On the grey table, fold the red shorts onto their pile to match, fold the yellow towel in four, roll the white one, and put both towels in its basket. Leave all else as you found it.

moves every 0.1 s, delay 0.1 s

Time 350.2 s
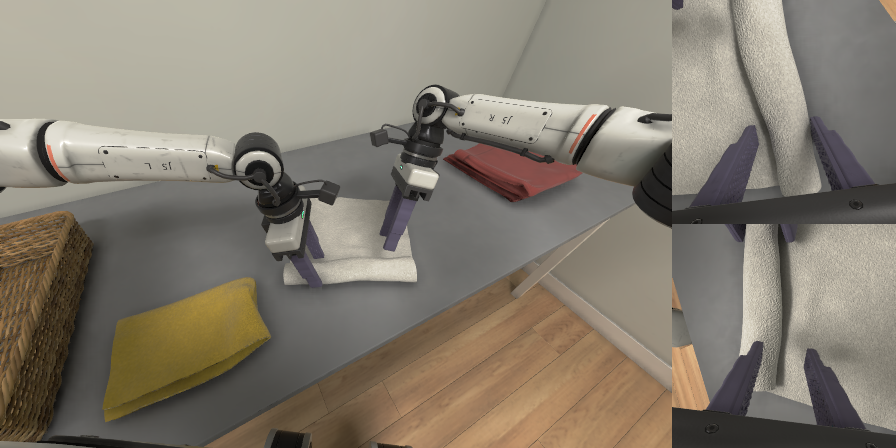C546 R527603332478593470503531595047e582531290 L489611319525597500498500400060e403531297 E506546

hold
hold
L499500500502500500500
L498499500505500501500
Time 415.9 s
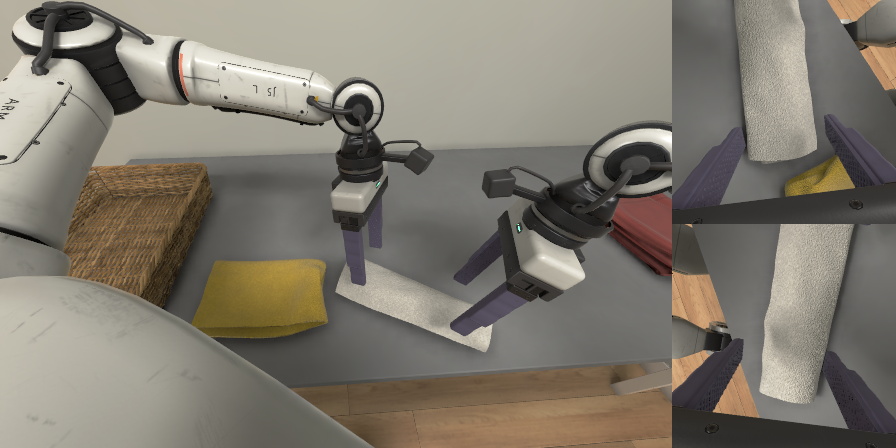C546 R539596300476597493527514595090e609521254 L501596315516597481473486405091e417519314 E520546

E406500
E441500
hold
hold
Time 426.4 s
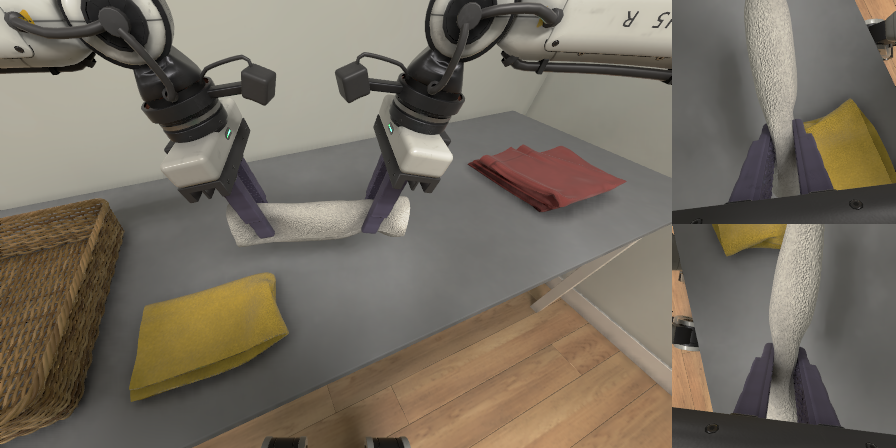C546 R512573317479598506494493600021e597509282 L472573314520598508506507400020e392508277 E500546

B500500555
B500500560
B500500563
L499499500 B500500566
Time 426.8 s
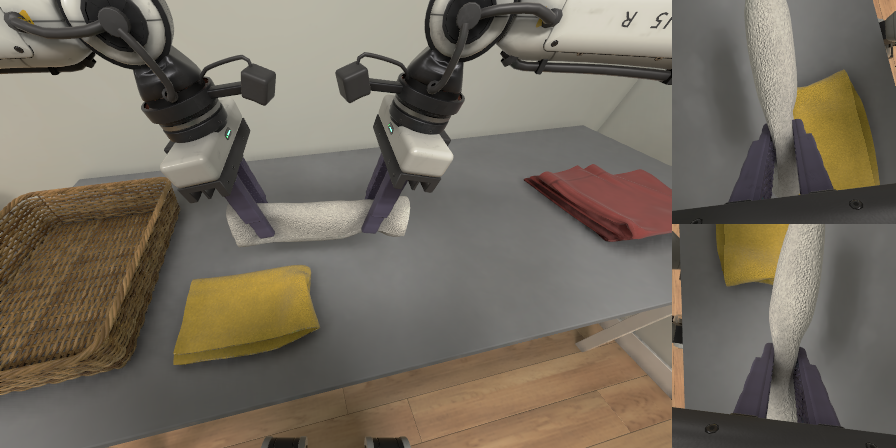C546 R512573317479598505492493599021e597509281 L472573314520598509506507400019e392508278 E500546

B500500569
B500500572
B500500575
B500500577
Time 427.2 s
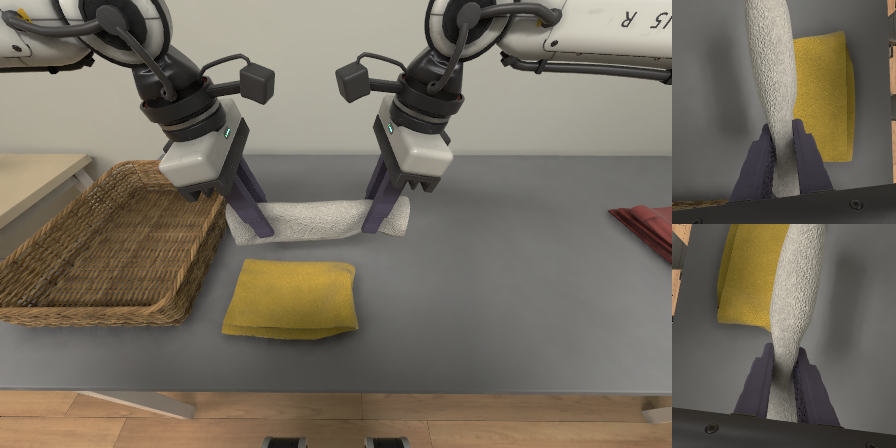C546 R512573317479598505492493599021e597509281 L472573314520598509506507400019e393508278 E500546

B500500579
R499500500 L500500500500499501500 B500500581
B500500582
B500500583
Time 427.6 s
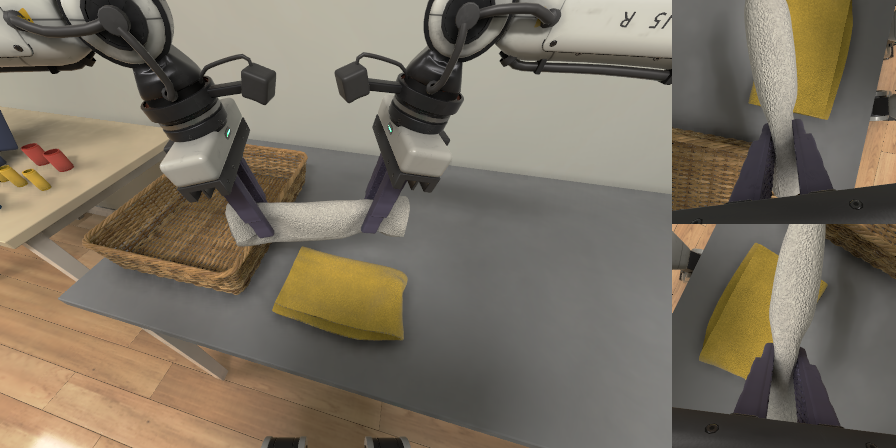C546 R511573317479598505492493599020e597509281 L472573315520598509507507401019e393507278 E500546

L499500499 B500500583
B500500584
L500500500 B500500584
B500500583
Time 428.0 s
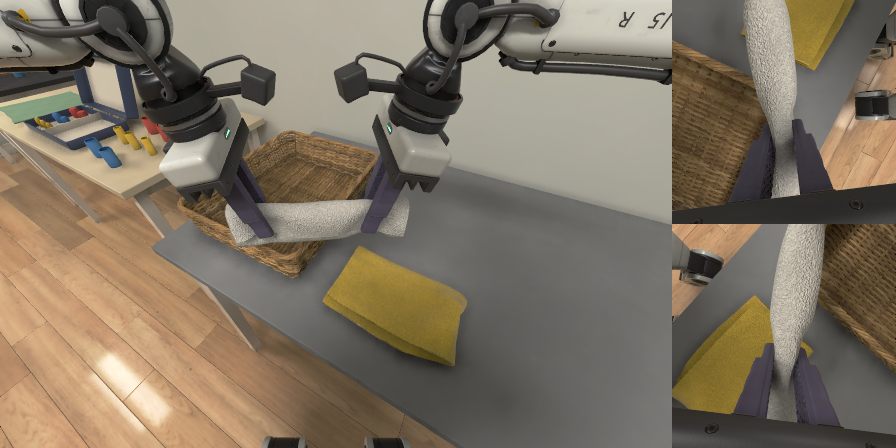C546 R511573317479598505492493599020e597509281 L471573314520598509507508401019e393507278 E500546

B500500582
B500500582
B500500581
B500500579
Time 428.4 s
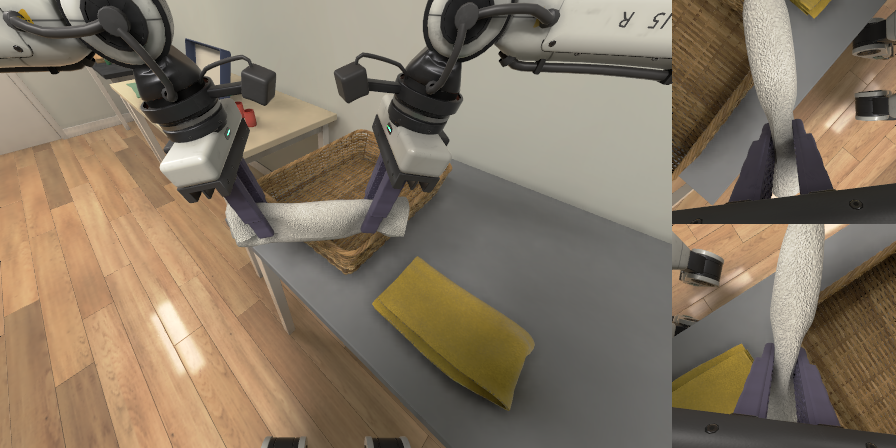C546 R511573317479598505492493599020e597509281 L471573314520598509507508401019e393507278 E500546

B500500577
B500500574
B500500572
B500500569
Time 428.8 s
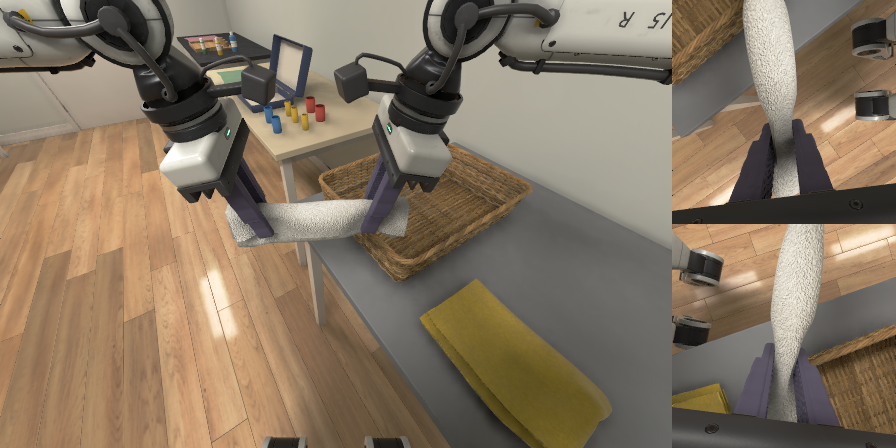C546 R511573317479598505492493599020e597509281 L471573314520598509507508401019e393507278 E500546

B500500566
R501500500 B500500563
B500500559
B500500555
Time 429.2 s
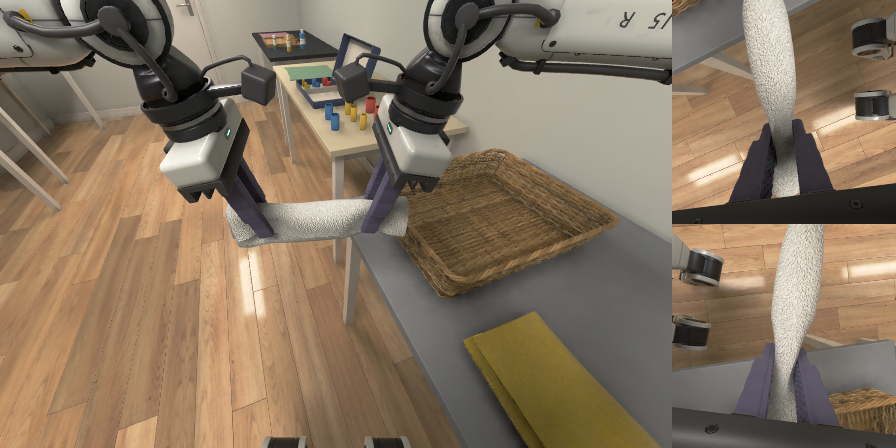C546 R512573317479598505492493599020e597509282 L472573314520598509507508401019e393507277 E500546

B500500551
B500500547
L501500500 B500500542
B500500537
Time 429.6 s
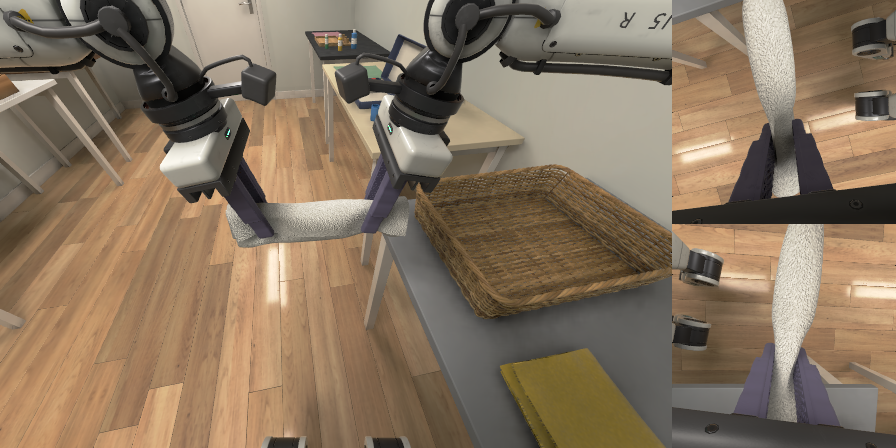C546 R512573317479598505492493599020e596509282 L472573314520598509507508401019e392507277 E500546

R501500499 B500500533
R501499499500500500500 B500500528
B500500523
B500500518
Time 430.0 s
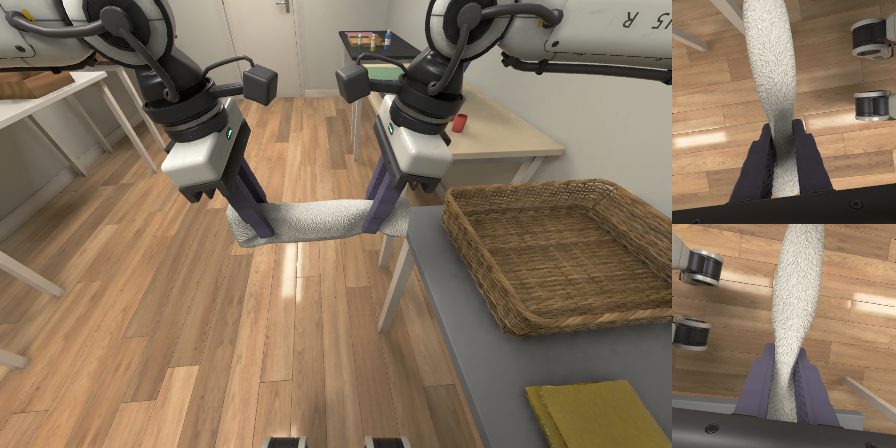C546 R512573317479598505493493600020e596509283 L472573314520598509507508401019e392507276 E500546

R501500500 B500500512
B500500507
B502500503
B509500500
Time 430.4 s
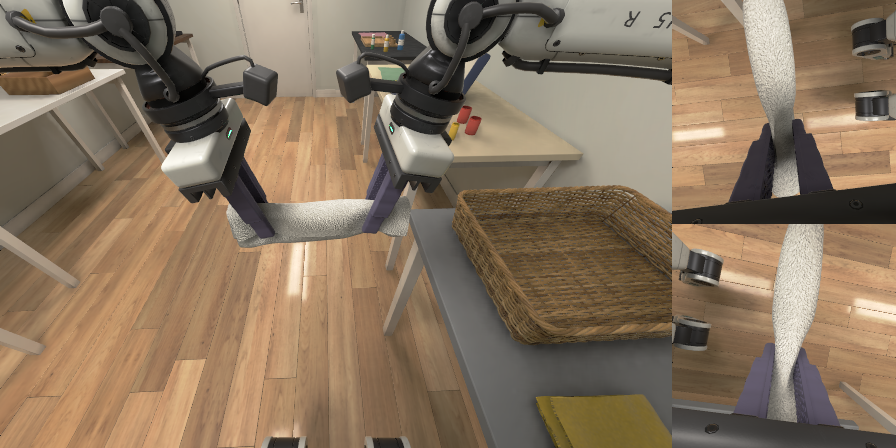C546 R512573317479598505493493600020e596509284 L472573314520598509507508401019e391507275 E500546

L500500501 B521500499
B534500500
B545500501
B554500500
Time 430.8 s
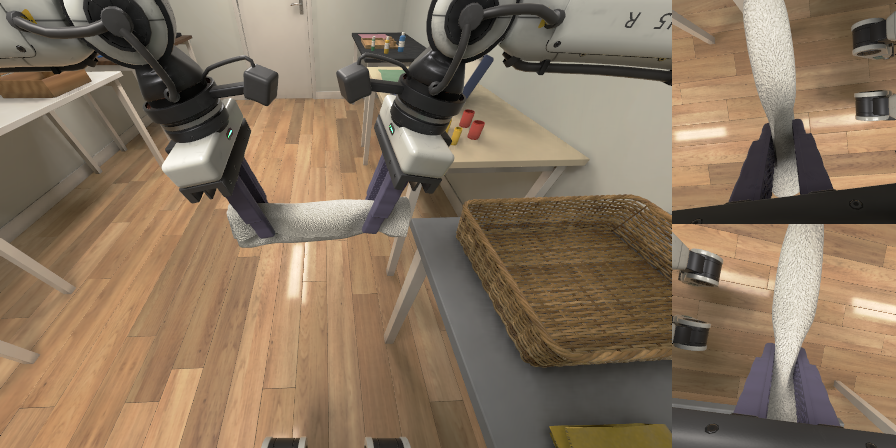C545 R512573317479598506493493599020e596509284 L472573315519598509507508401019e391507275 E500546

B559500500
B561500500
B559500500
R500500500 B555500500
